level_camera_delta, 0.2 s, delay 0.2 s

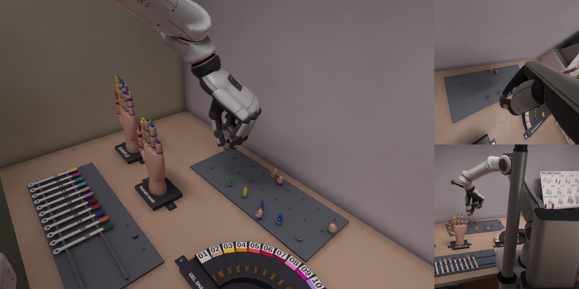R 35 382 612, -15 99 5, 97 16 -17, 1, tips 21 51 176, 23 82 178, 9 64 89, -14 61 79, -31 59 72. Base. Camera 548, 1 54 84, 100 -2 0

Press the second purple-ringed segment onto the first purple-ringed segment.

R474481484502558509499t502514496i502488496m500500500r500500500l501500500 B500500500
